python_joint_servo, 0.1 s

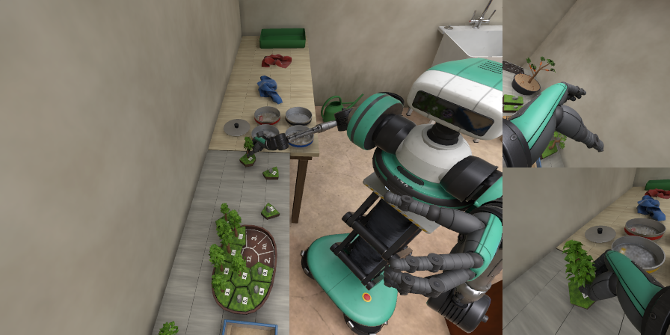R joints -40 35 37 118 0 -68 128, 296 -632 82, 61 -26 -75, -40 -92 -1, 0, tips 14 36 125, 16 56 126, 7 44 63, -10 41 57, -22 41 51. L joints 71 12 -6 116 23 -86 94, 524 130 681, 61 -79 -2, -79 -60 -13, 96, tips 15 12 123, 21 -106 124, 4 -106 125, -13 -107 122, -28 -104 102. Torso joints 296. Base. Camera 763 171 1001, -34 -58 -74, -83 56 -5
right.servo_j([-0.699, 0.617, 0.651, 2.056, -0.009, -1.195, 2.241])
right.gripper.move(0.000)
right.move_thumb(0.014, 0.036, 0.125)
right.move_index(0.016, 0.056, 0.126)
right.move_middle(0.007, 0.044, 0.063)
right.move_ring(-0.010, 0.041, 0.057)
right.move_little(-0.022, 0.041, 0.051)
left.servo_j([1.245, 0.205, -0.101, 2.029, 0.406, -1.496, 1.633])
left.gripper.move(0.096)
left.move_thumb(0.015, 0.012, 0.123)
left.move_index(0.021, -0.106, 0.124)
left.move_middle(0.004, -0.106, 0.125)
left.move_ring(-0.013, -0.107, 0.122)
left.move_little(-0.028, -0.104, 0.102)
torso.move(0.296)
base.move(0.000, 0.000, 0.000)

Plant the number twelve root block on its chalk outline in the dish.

right.servo_j([-0.633, 0.654, 0.539, 2.124, -0.056, -1.302, 2.280])
right.gripper.move(0.001)
right.move_thumb(0.016, 0.049, 0.120)
right.move_index(0.018, 0.044, 0.122)
right.move_middle(0.007, 0.045, 0.063)
right.move_little(-0.021, 0.041, 0.052)
left.servo_j([1.249, 0.205, -0.101, 2.027, 0.406, -1.497, 1.632])
torso.move(0.295)
